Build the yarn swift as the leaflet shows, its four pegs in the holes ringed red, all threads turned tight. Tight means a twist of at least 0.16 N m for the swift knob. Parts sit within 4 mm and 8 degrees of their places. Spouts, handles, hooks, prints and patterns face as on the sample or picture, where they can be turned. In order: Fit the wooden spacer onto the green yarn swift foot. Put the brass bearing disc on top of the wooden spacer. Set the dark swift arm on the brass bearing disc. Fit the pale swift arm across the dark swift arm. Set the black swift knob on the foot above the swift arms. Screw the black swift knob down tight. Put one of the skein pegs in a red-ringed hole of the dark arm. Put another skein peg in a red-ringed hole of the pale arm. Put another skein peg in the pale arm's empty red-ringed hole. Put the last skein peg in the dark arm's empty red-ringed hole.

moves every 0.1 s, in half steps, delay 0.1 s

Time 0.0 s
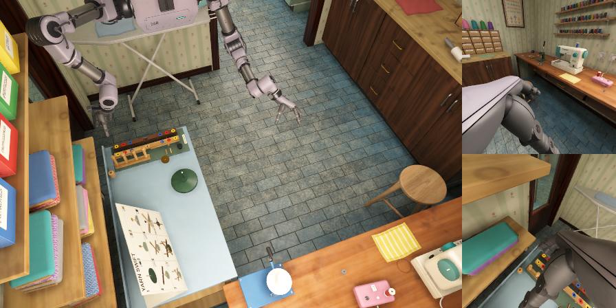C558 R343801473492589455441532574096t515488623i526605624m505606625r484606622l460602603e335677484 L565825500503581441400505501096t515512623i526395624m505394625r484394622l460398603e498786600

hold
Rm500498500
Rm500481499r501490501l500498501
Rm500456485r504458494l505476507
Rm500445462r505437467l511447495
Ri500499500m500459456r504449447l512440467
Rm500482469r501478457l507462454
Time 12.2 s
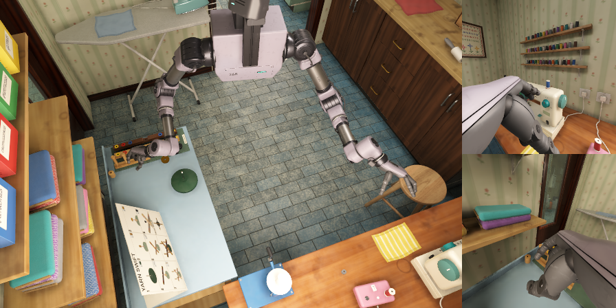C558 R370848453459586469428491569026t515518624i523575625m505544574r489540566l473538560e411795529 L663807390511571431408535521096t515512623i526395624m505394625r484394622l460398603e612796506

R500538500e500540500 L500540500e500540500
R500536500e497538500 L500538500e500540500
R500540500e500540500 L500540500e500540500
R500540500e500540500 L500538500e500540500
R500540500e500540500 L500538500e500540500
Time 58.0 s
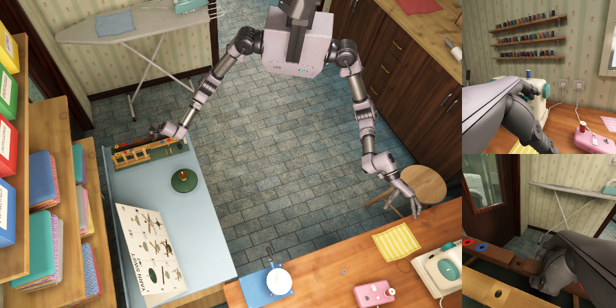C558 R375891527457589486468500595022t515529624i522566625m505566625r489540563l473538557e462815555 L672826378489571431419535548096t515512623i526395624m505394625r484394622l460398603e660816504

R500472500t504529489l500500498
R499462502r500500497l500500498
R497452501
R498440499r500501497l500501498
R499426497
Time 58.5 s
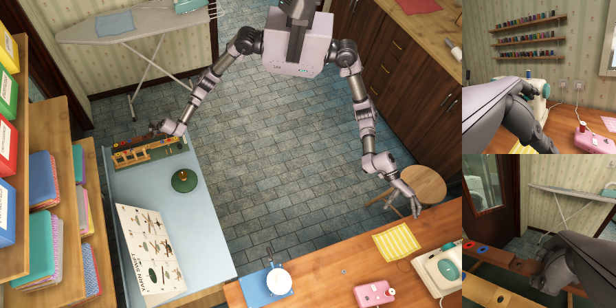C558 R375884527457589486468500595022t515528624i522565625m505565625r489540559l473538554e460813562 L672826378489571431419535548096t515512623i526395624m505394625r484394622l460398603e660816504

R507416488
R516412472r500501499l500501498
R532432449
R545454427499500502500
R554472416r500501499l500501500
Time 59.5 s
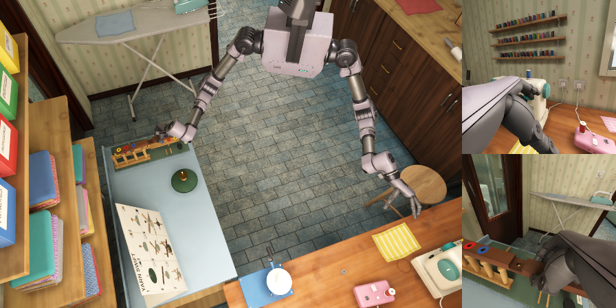C558 R394858498456588485468500595022t515528624i522565625m505565625r488543556l472540551e465817551 L672826378489571431419535548096t515512623i526395624m505394625r484394622l460398603e660816504

R573520432
R577526436499500502500
R579520437
R578510435499500502500
R577500432498500503500
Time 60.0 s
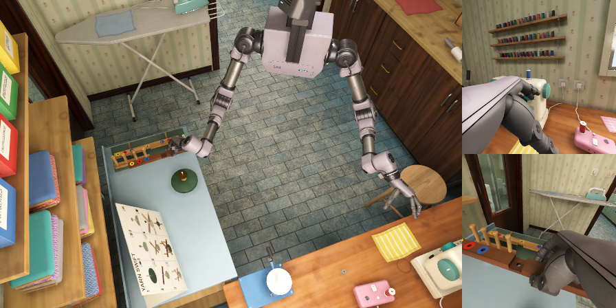C558 R415862479455588484468500595022t515528624i522565625m505565625r488543556l472540551e483823533 L672826378489571431419535548096t515512623i526395624m505394625r484394622l460398603e660816504

R577496432
R575498435499500502500
R564504443499500502500
R540518463
R515528486
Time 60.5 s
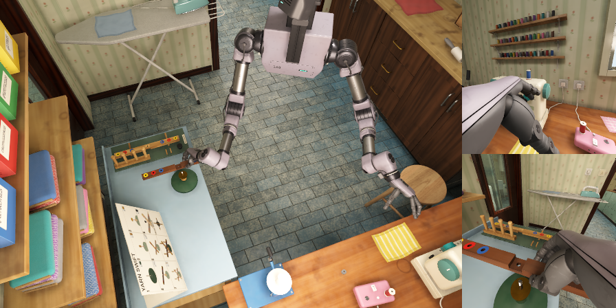C558 R435862461453587484468500595022t515528624i522565625m505565625r488543556l472540551e499821517 L672826378489571431419535548096t515512623i526395624m505394625r484394622l460398603e660816504

R503520499
hold
hold
hold
hold
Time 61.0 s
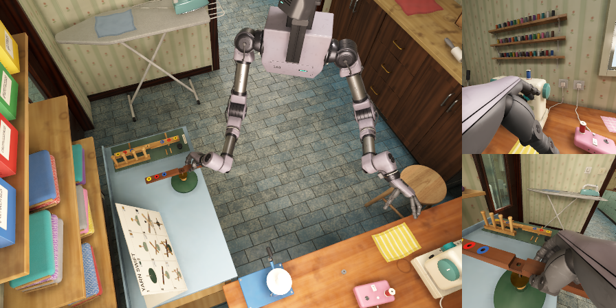C558 R437866459453587484468500595022t515528624i522565625m505565625r488543556l472540551e501821516 L672826378489571431419535548096t515512623i526395624m505394625r484394622l460398603e660816504

R500502500499500502500
R500506500501500503500
R502508501
R500508500
R500510500
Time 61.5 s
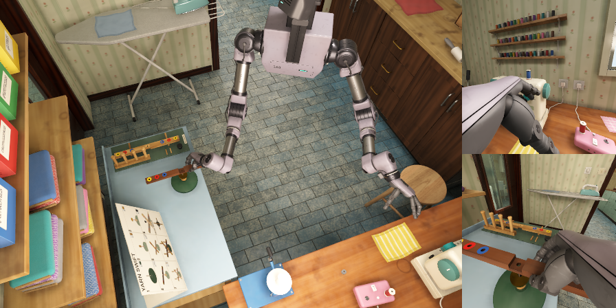C558 R437868459452586484468500595022t515528624i522565625m505565625r488543556l472540551e501821516 L672826378489571431419535548096t515512623i526395624m505394625r484394622l460398603e660816504

R500510500
R500510500
R500508500
R500508500
R500510500
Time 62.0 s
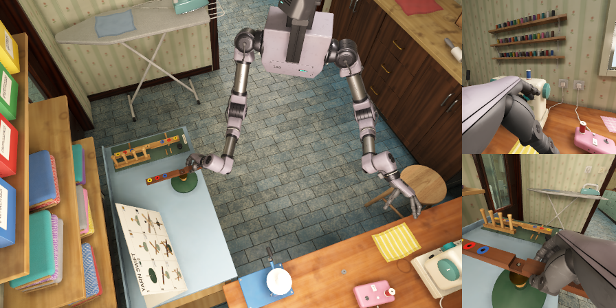C558 R437871459452586484468500595022t515528624i522565625m505565625r488543556l472540551e501820515 L672826378489571431419535548096t515512623i526395624m505394625r484394622l460398603e660816504

R500510500
R500510500
R500510500
R500510500
R500508500
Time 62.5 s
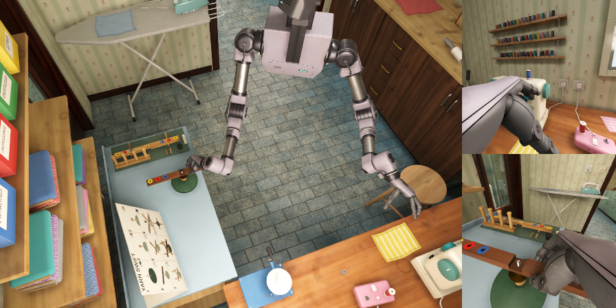C558 R437874459452586484468500595022t515528624i522565625m505565625r488543556l472540551e501820515 L672826378489571431419535548096t515512623i526395624m505394625r484394622l460398603e660816504

R500508500
R500510500t505529488
R498510499
R498506499
R500502500
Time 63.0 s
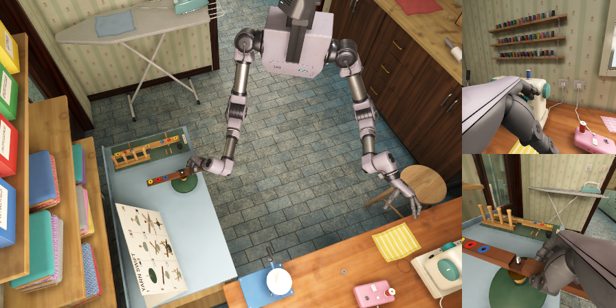C558 R437876459452586484468500595022t516529624i522566625m505565625r488543556l472540551e501820514 L672826378489571431419535548096t515512623i526395624m505394625r484394622l460398603e660816504

hold
hold
Rt503522493i499487496m500489496
Rt501508498i500496499m500496499
Rt500499500i500501500m500501500
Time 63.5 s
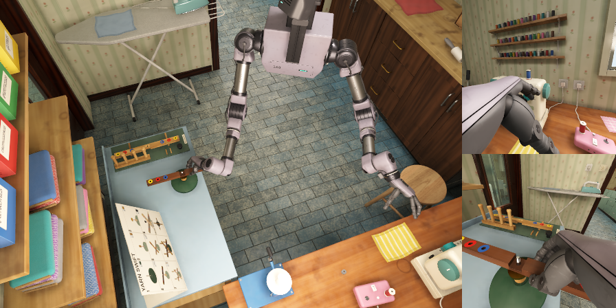C558 R437877459452586484468500595022t516528624i522566625m505565625r488543556l472540551e501820514 L672826378489571431419535548096t515512623i526395624m505394625r484394622l460398603e660816504

R500496500
R500482500i500501500m500501500
R496468502t500500499i500501500m500501500
R484458516t500498500i500503500m500503500
R467456536t500494500i501505500m500506500r500499503l500499502
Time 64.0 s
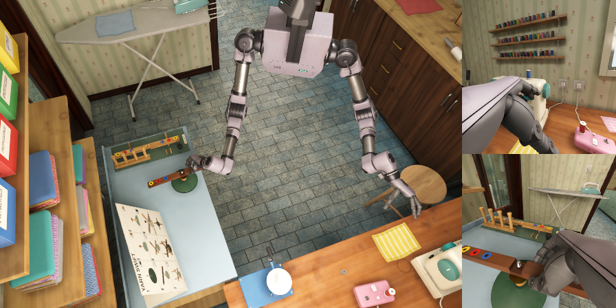C558 R436872460452586484468500595027t516526624i522568626m505568625r488543556l472540551e501820515 L672826378489571431419535548096t515512623i526395624m505394625r484394622l460398603e660816504

R448474557501502498500m500504500r500499505l500499504
R431496573t500497501i500502500r500499505l500499504
R424510578501500498500r500499506l500499505
R426516577r500499505
R426520577501500498500r500499504l500499503
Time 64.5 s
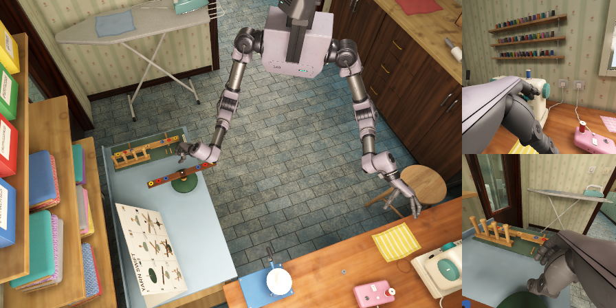C558 R420868477453587484468500595037t515521625i523572626m505572625r489541563l473539557e490824530 L672826378489571431419534548096t515512623i526395624m505394625r484394622l460398603e660816504

R426522577501500498500l500499502
R426522577501500498500
R426522577501500498500
R429524577502500497500
R429524577
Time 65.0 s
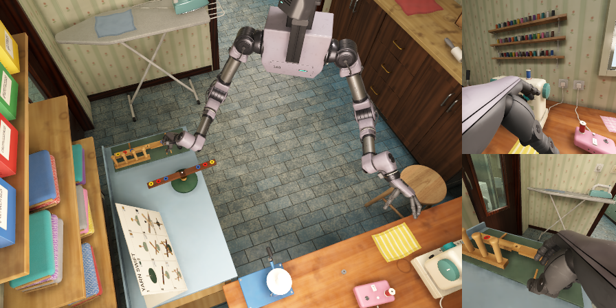C558 R399875499455588485468500595036t515521625i523572626m505572625r489540566l473538559e475822547 L672826378489571431419534548096t515512623i526395624m505394625r484394622l460398603e660816504

R432526571499500497500
R439530564
R460534544
R482534519
R498522503
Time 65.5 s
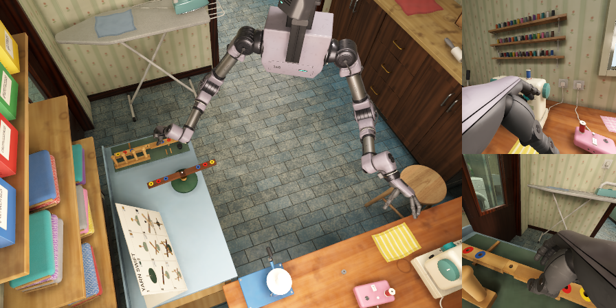C558 R384883515456589485468500595036t515521625i523572626m505572625r489540566l473538559e465817556 L672826378489571431419534548096t515512623i526395624m505394625r484394622l460398603e660816504

hold
hold
R494506499501498498500
R489516496
R485522494
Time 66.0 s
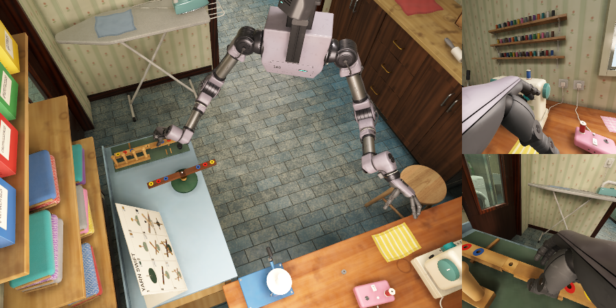C558 R384886515457589485467500594036t515521625i523572626m505572625r489540566l473538559e466818555 L672826378489571431419535548096t515512623i526395624m505394625r484394622l460398603e660816504

R482526492501500498500
R483522493
R487516495
hold
R498502499
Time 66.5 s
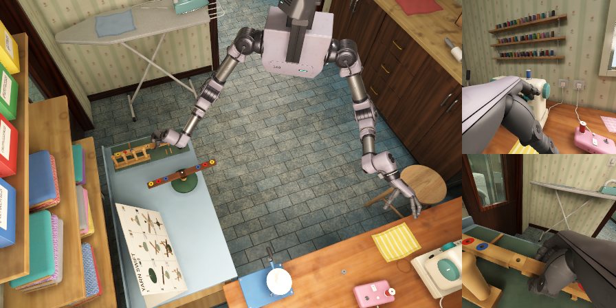C558 R380891513458590485467500594036t515521625i523572626m505572625r489540566l473538559e465817545 L672826378489571431419535548096t515512623i526395624m505394625r484394622l460398603e660816504

hold
hold
Rt500503500i500497500m500498500
Rt500506500i499494500m500495500
Rt499506500m500495500
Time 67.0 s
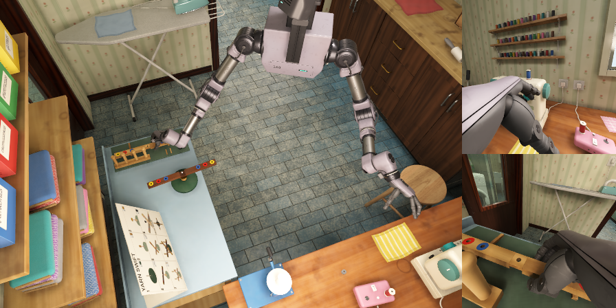C558 R380891513458590485467500594034t516522625i523571626m505571625r489540566l473538559e465817544 L672826378489571431419535548096t515512623i526395624m505394625r484394622l460398603e660816504

Rt499506500i499494500m500495500
Rt500506500i500499500m500495500
Rt500503499i500498499m500499499
Rt501514496i499493498m500495498r500500499l500500499
Rt502525491i499486496m500489495r500500497l500500497
R500498500t504532488i499483495m500485494
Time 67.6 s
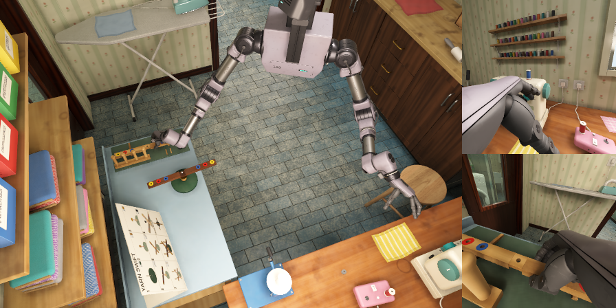C558 R380891513458590485467500594024t515528625i522566625m505567625r489540565l473538559e465817544 L672826378489571431419535548096t515512623i526395624m505394625r484394622l460398603e660816504

R500484500t504530488r500500497
R500470500t504530488i499482494m500485494r500500497l500500498
R499460502l500500498
R500452500r500500497l500500498
R500434500l500501498
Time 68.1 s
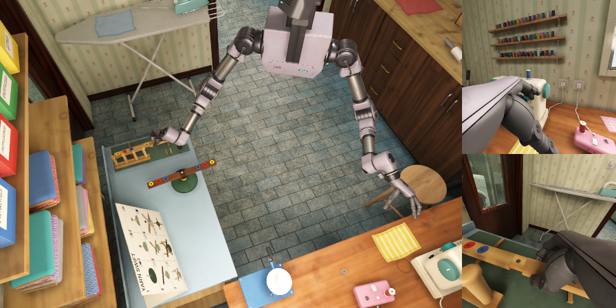C558 R380885513458590485467500594022t514529624i522566626m505566625r489540560l473538555e464816549 L672826378489571431419535548096t515512623i526395624m505394625r484394622l460398603e660816504

R499418497r500501497l500501498
R501404494499494502500
R511400486499486502500r500501498l500501498
R523410477500474500500
R531422467500466500500
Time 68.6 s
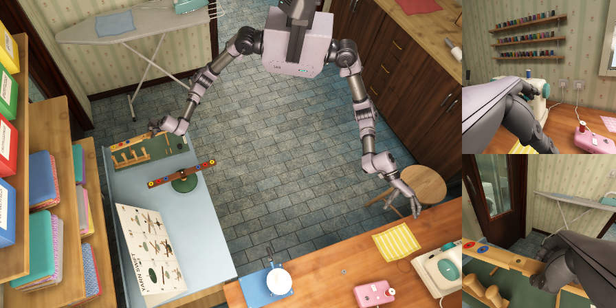C558 R382861511458589482460500592022t514529624i522566626m505566625r488542557l472539552e457811563 L672826378489571431419534548096t515512623i526395624m505394625r484394622l460398603e660816504

R533438464499464502500r500502499l500501499
R533452464499462502500
R533466464500462500500
R532480465498462499500
R533492464497462501500
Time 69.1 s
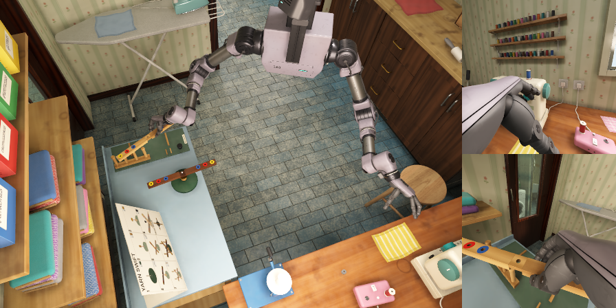C558 R391847501467589469431500573022t514529624i522566626m505566625r488543555l472540551e451804574 L672826378489571431419535548096t515512623i526395624m505394625r484394622l460398603e660816504

R533500464497462501500
R534510462497462501500
R531516463497462501500
R533518464497462501500
R533518464498462499500
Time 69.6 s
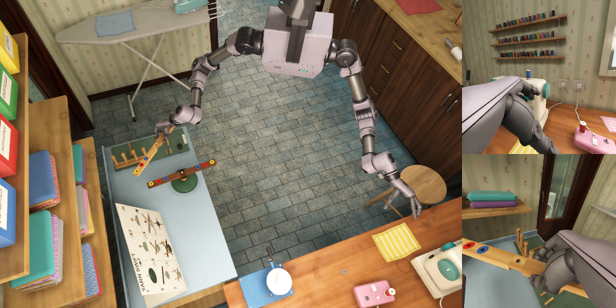C558 R401849490480588457410500544022t514529624i522566626m505566625r488543555l472540551e454804579 L672826378489571431419535548096t515512623i526395624m505394625r484394622l460398603e660816504

R530518464498464499500
R531518463497464501500
R533518464497462501500
R533518464497462501500
R531518463497462498500
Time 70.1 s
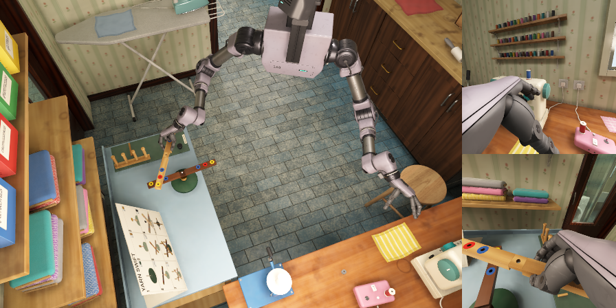C558 R410854480496588452400501510022t514529624i522566626m505566625r488543555l472540551e459808580 L672826378489571431419535548096t515512623i526395624m505394625r484394622l460398603e660816504

R531518463497462498500t505530488
R531516463497462501500
R532518461497464501500
R530520462497466501500
R527526467498468499500
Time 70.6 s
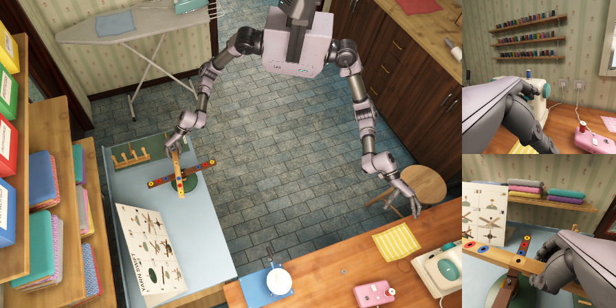C558 R420860469513587452403501475022t515529624i522566626m505566625r488543555l472540551e463812578 L672826378489571431419535548096t515512623i526395624m505394625r484394622l460398603e660816504

R517532480498478499500
R507534492
R503522499500498500500
hold
hold
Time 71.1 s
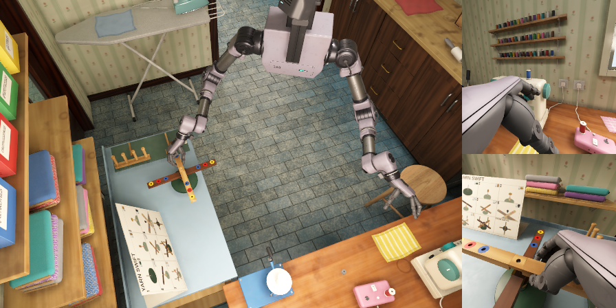C558 R423867466520587454408501462022t515529624i522566626m505566625r488543555l472540551e467816573 L672826378489571431419535548096t515512623i526395624m505394625r484394622l460398603e660816504

hold
hold
R497502501
R497504501497500501500
R497506501496500502500
R499510502
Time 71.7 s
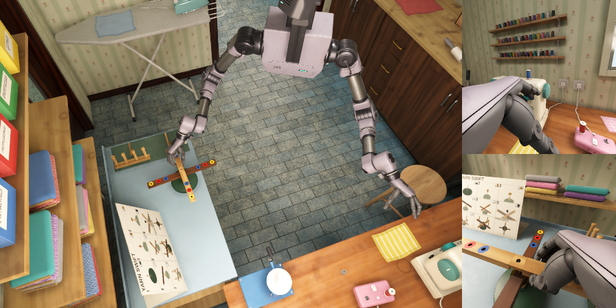C558 R423867466520586453408500462022t515529624i522566626m505566625r488543555l472540551e467816573 L672826378489571431419535548096t515512623i526395624m505394625r484394622l460398603e660816504

R499510502
R498508499
R498510499
R500510500
R502510501
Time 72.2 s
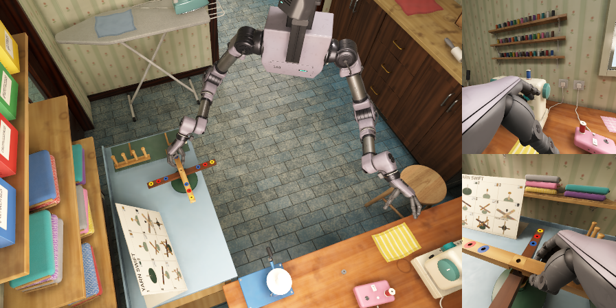C558 R423870466519586453408499462022t515529624i522566626m505566625r488543555l472540551e469817573 L672826378489571431419535548096t515512623i526395624m505394625r484394622l460398603e660816504

R500508500
R498508499
R498510499
R500510500
R500508500
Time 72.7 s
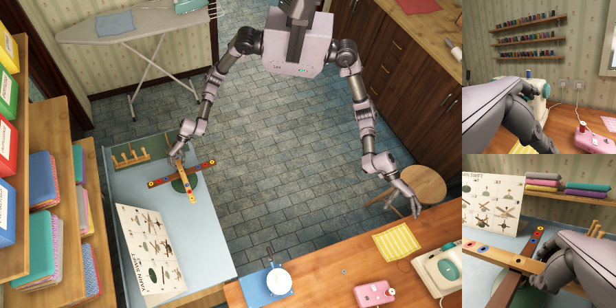C558 R423873466519586453408499462022t515529624i522566626m505566625r488543555l472540551e470818572 L672826378489571431419535548096t515512623i526395624m505394625r484394622l460398603e660816504

R500508500
R500510500
R500510500
R500512500
R500498500500500500500
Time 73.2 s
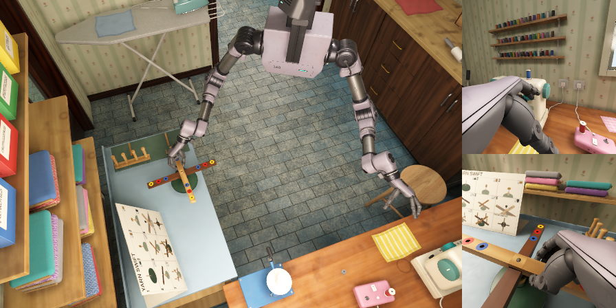C558 R423875466519586452408499462022t515529624i522566625m505566625r488543555l472540551e471819571 L672826378489571431419535548096t515512623i526395624m505394625r484394622l460398603e660816504

hold
hold
hold
R500500500
hold
hold
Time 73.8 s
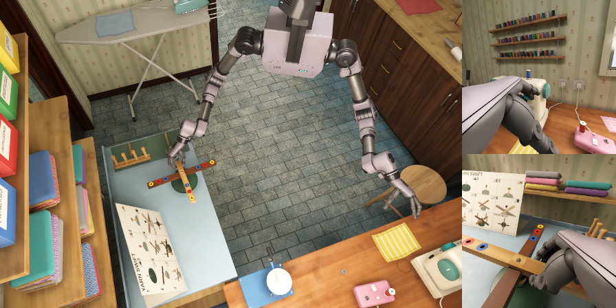C558 R423875466519586452408499462022t515529624i522566625m505566625r488543555l472540551e471819571 L672826378489571431419535548096t515512623i526395624m505394625r484394622l460398603e660816504

R500496500
R502494501
hold
R501502498
R501506498
R500510500
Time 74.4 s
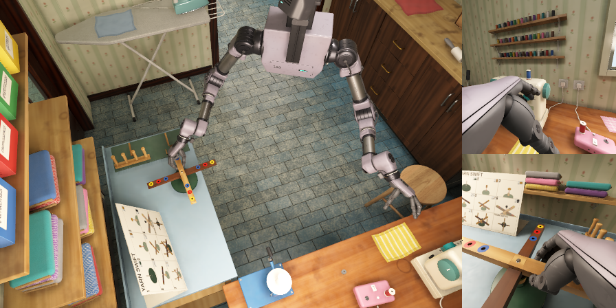C558 R423874466519586453408499462022t515529624i522566625m505566625r488543555l472540551e471819571 L672826378489571431419535548096t515512623i526395624m505394625r484394622l460398603e660816504

R500510500
R500508500
hold
hold
hold
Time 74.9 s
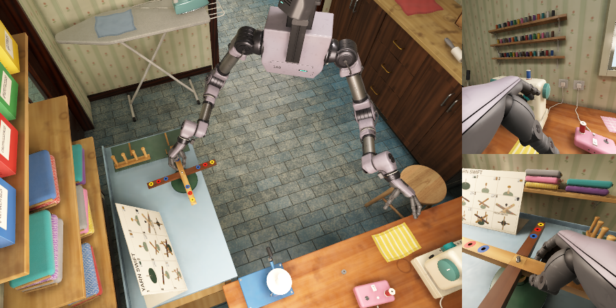C558 R423877466519586452408499462022t515529624i522566625m505566625r488543555l472540551e472820570 L672826378489571431419535548096t515512623i526395624m505394625r484394622l460398603e660816504

hold
hold
hold
R502500501
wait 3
Rt502516495i499491497m500493497
Rt499500500i500499500m500499500
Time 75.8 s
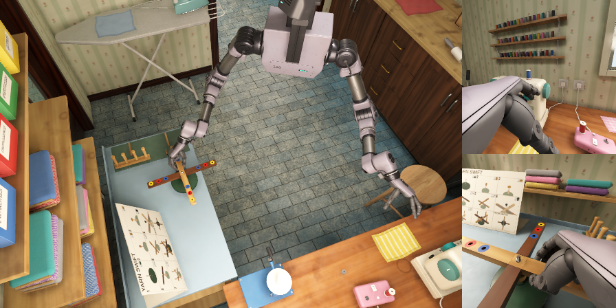C558 R423877466519586452408499462022t515529624i522566625m505566625r488543555l472540551e472820571 L672826378489571431419535548096t515512623i526395624m505394625r484394622l460398603e660816504

Rt500499500i500501500m500501500
R500496500
R500486500t500500499i500501500m500501500
R499470502502500501500i500501500m500501500
R491452515506504501500t500496500i500505500m500505500
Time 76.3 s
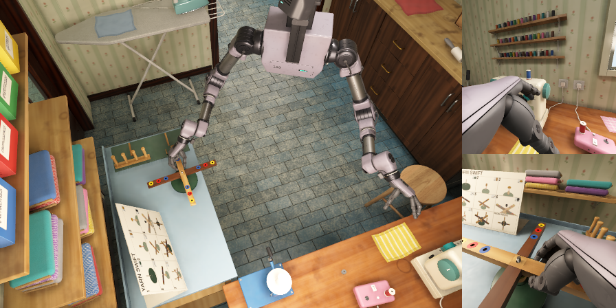C558 R423875466519586452408499462027t515526625i522568626m505567625r488543555l472540551e472819571 L672826378489571431419535548096t515512623i526395624m505394625r484394622l460398603e660816504

R483444532512508503500t500492500i501508500m500508500r500498504l500499504
R471456557520512505500t500490500i501510500m500510500r500497506l501497505
R461470577526516506500t500489500i501510500m500511500r500498507l501498506
R459478585528518507500t500491500i501508500m500509500r500499506l500499504
R461484586530518508500m500505500r500499504l500500503
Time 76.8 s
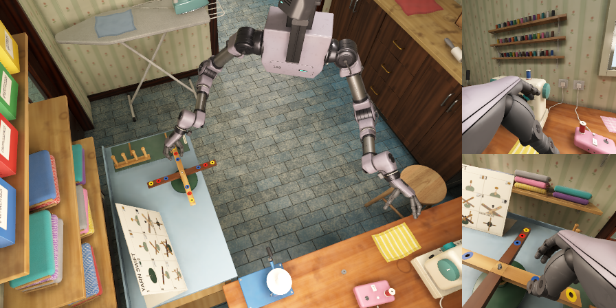C558 R417864478511593464405500470048t515516624i523579626m505579625r489541561l473538556e460809581 L672826378489571431419534548096t515512623i526395624m505394625r484394622l460398603e660816504

R468496586531518507500r500499503l500500502
R479512587531518507500
R502536583527516505500r500500501l500500501
R522556573524514503500
R534568557520512502500
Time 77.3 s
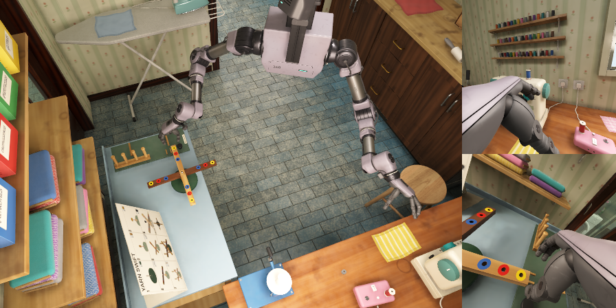C558 R410865502501599489401500487058t515510624i524583626m505583625r489540566l473538559e453798590 L672826378489571431419534548096t515512623i526395624m505394625r484394622l460398603e660816504

R533570543515508502500
R524560526
R510542511
R501522503502500501500
hold
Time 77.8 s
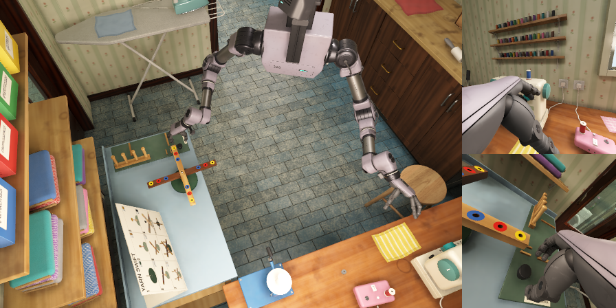C558 R417882513500600500400500493058t515510624i524583626m505583625r489540566l473538559e468811590 L672826378489571431419535548096t515512623i526395624m505394625r484394622l460398603e660816504

hold
R500500500
hold
hold
R500516493498502499500t500504500i500498500m500497500
R498530487t500506500i500496500m500495500
